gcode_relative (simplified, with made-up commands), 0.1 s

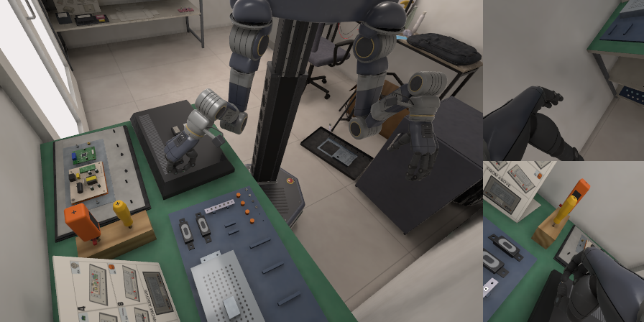R 372 -428 129, 0 1 -100, 43 -90 0, 0, tips 18 35 106, 19 54 108, 7 45 63, -10 43 56, -22 42 51. L 418 253 202, 0 0 -100, -100 0 0, 96, tips 15 12 123, 21 -106 124, 4 -106 125, -13 -107 122, -28 -104 102. Base. Camera 868 -329 749, -65 11 -75, 9 99 7

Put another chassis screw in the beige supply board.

T1 G91 G1 X-9.2 Y-22.0 Z-0.6 A0.3 B0.1 C-3.8 S0.0
